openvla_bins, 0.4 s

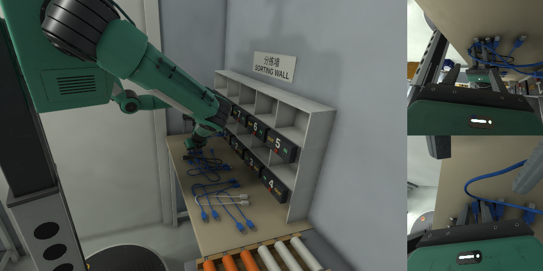R -69 88 1223, -29 53 80, 87 -20 45, 26. L -68 -21 1216, -8 95 -31, 100 5 -8, 70. Base. Camera 605, 1 -91 -42

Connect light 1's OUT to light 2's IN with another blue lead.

128 129 128 128 128 128 9 128 128 128 128 128 128 162 128 128 128
